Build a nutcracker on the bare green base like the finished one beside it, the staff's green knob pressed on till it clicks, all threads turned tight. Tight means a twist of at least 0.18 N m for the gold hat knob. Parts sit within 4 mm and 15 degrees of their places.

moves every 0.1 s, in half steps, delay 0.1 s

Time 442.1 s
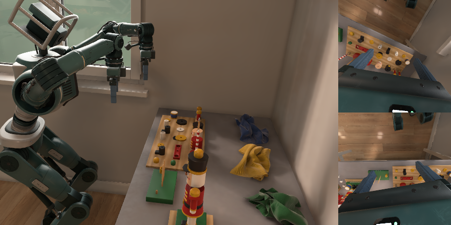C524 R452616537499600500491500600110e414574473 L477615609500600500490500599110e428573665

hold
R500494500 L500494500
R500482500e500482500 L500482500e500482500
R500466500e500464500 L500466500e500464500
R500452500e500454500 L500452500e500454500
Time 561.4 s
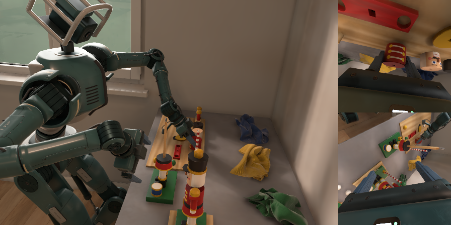C524 R487633448533573560519433572110e398603393 L541681567564577495509500600055e486599630

L475414450500502500500e509456487
L471412441e518450473
L469412439
L468414437
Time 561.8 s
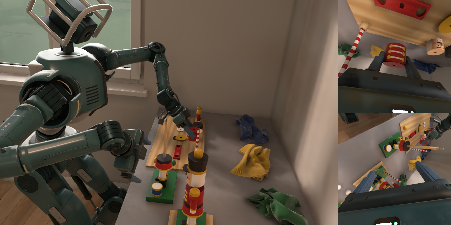C524 R487633448533573560519433572110e398602393 L535660555564577494509500600055e489587626

L466418436
L468416435500502500500e517454454
L466418434e515444446
L466418434
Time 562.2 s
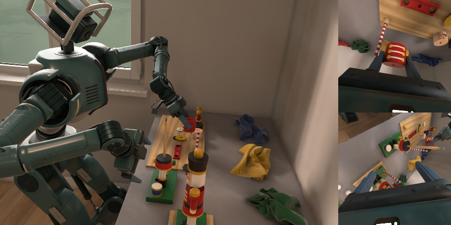C524 R487633448533573560519433572110e398602393 L529645543564577494510500599055e492581619

L466418432
L466420432
L465422430500502500500
L463424428e499450433
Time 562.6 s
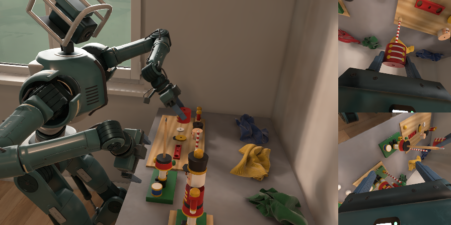C524 R487633448533573560519433572110e398603393 L521625526564577494510500599055e494568603

L461426427e496450428
L462430425e492456425
L461438421500502500500e489462420
L457450416
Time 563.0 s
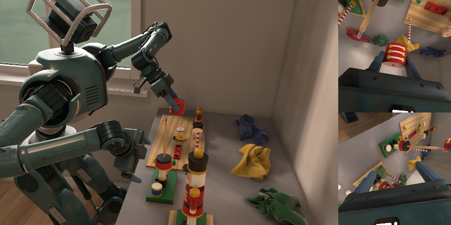C524 R487633448533573560519433572110e398603393 L513611510563577493511499599055e493558587

L455462416
L463488430
L474508448
L487512473
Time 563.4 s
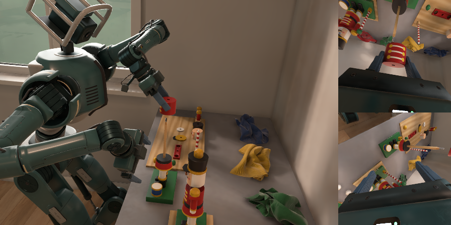C524 R487633448533573560519433572110e398603393 L506606496564577493511499599055e491555573

hold
hold
hold
hold
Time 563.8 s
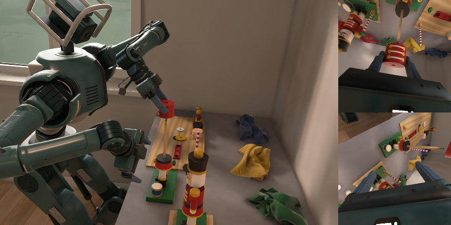C524 R487633448533573560519433572110e398603393 L505608494564577493512500599055e491556570

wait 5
L502502500
L502504502
L502506502
L502506502
L502508500500500498500
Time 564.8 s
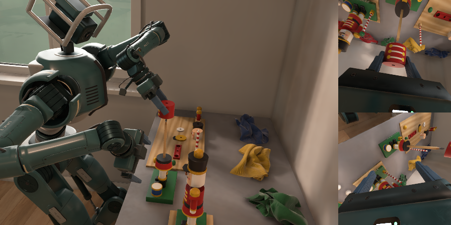C524 R487633448533573560519433572110e398603393 L505608495564577493512500599055e491557570

L500510500
L500512500
L500510500
L500510500
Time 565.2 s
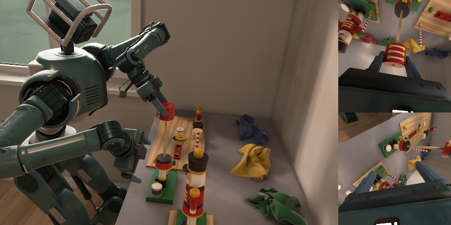C524 R487633448533573560519433572110e398603393 L505610495564576493512499599055e491557570

L500510500
L500512500
L500510500
L500510500
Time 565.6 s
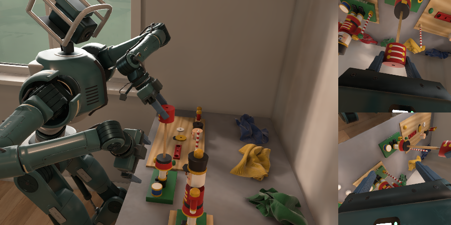C524 R487633448533573560519433572110e398603393 L505613495564576493512499599055e492558569

L500510500e498498498
L500508500
hold
hold
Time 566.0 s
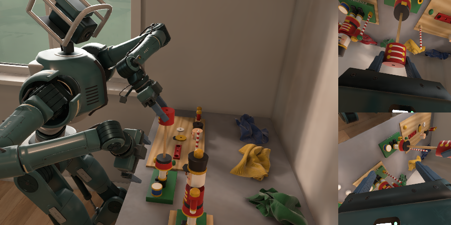C524 R487633448533573560519433572110e398603393 L505615495564576493512499599055e492559569

hold
L500522500
L500548500
L498568500
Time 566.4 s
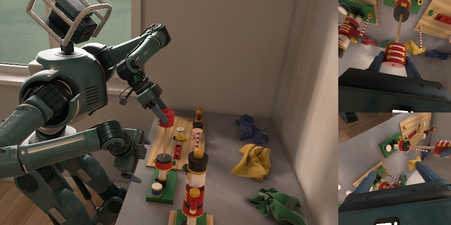C524 R487633448533573560519433572110e398603393 L505620495564576493512499599055e493561568

L498576500
L498580500e510534482
L500580502e509534483
L498580502e510538482
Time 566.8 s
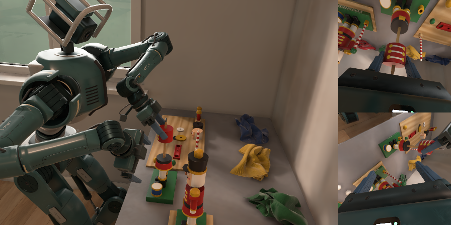C524 R487633448533573560519433572110e398603393 L505636495564576493512499599055e495568564

L498576500e508542479
L500564500e505536483
L500548500e504524491
L500524500e501514494
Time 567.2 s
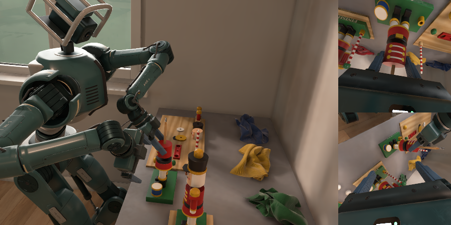C524 R487633448533573560519433572110e398603393 L505650495564576493512499599055e496576561

hold
hold
hold
L500502500500500502511
hold
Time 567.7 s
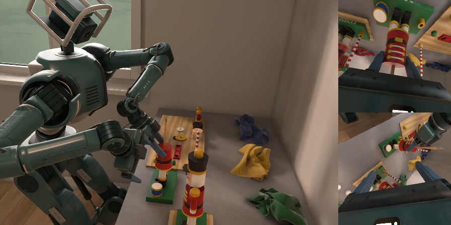C524 R487633448533573560519433572110e398603393 L505651495564576493512499599055e497577561

L500500500
hold
hold
hold
L476494506502510500500
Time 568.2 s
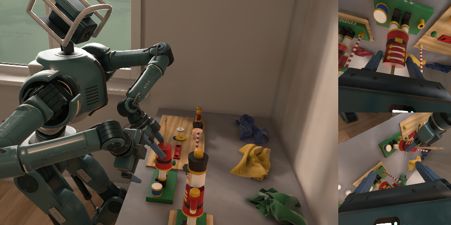C524 R487633448533573560519433572110e398603393 L505651495564577493512500599066e497577561

L453490513502522500500
L444492528502530502500
L453500544504534503500
L472508558506536503500e508482565
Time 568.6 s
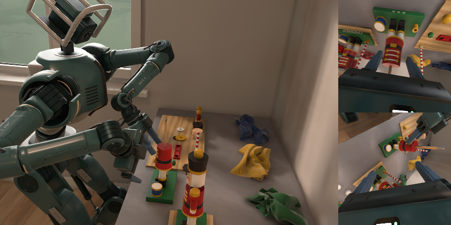C524 R487633448533573560519433571110e398603393 L495650499561577483528499596066e497575564

L493516566506536503500e508482585
L509520567504538503500e504488603
L517524567504538503482e498494612
L524524564504536503500e490496612
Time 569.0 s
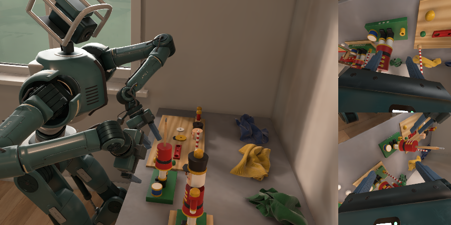C524 R487633448533573560519433571110e398603393 L494653513553579470554497584065e498571582

L528524563504536503500e480496610
L531524561505536505500
L533524560505536505500e468502602
L533526560504538503500e465514597
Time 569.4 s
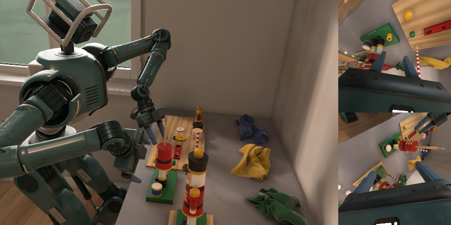C524 R487633448533573560519433571110e398603393 L501659527539582458577496564048e493571611

L533528560504538503500e463512582
L533528560504538503500e466498561
L532526557504536503500e473484533
L529522549504532501500e482484519
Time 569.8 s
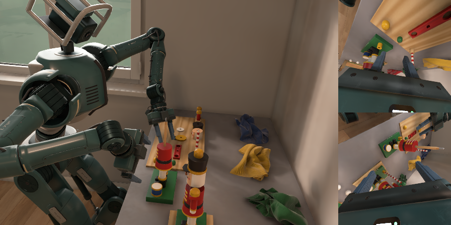C524 R487633448533573560519433571110e398603393 L507665539526583452590497544048e487572623

L525518540504526501500e486502518
L521518537504524501500e487516524
L519520536504524503500e488528530
L519522536502524502500e484548542
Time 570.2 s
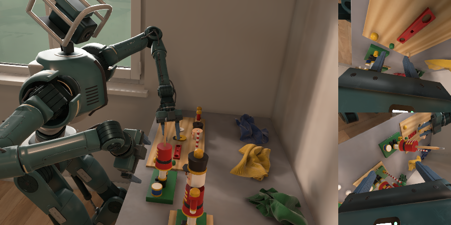C524 R487633448533573560519433572110e398603393 L513669549515585449597498524048e483573629

L519522538502526502500e481564543
L522528545504530501500e480574541
L525536550504534501500e484578531
L521540549502534502500e490572518
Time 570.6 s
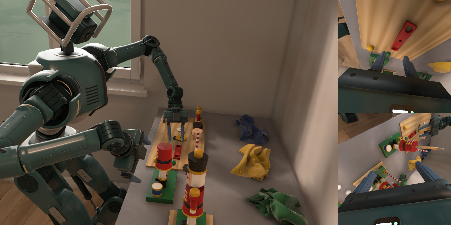C524 R487633448533573560519433572110e398603393 L517674557504586449600499507048e480584636

L517540540502530502500e501550504
L509528524502520500500e503526496
L503512507
hold
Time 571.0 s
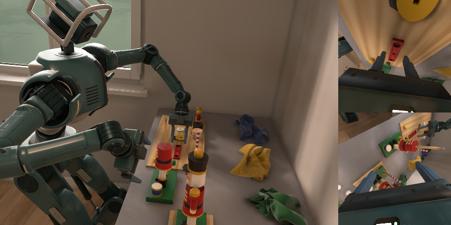C524 R487633448533573560519433572110e398603393 L520681564494587450599501488048e479595638

hold
hold
L501516496500502500500
L501530494
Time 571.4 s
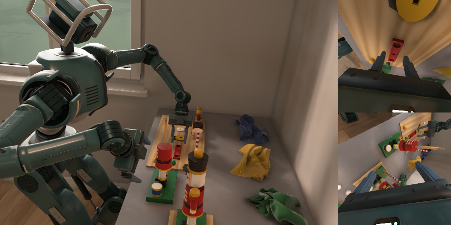C524 R487633448533573560519433572110e398603393 L520681564494587450599500488048e479595638

L500536492
L500528492
L499516496
hold
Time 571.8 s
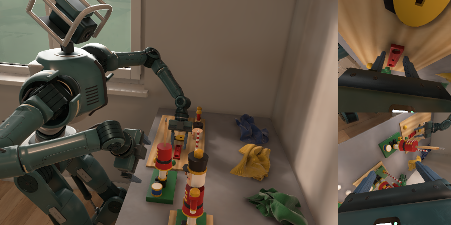C524 R487633448533573560519433572110e398603393 L520688562493587450599500488048e481599636

hold
L500500500500500500473
hold
hold
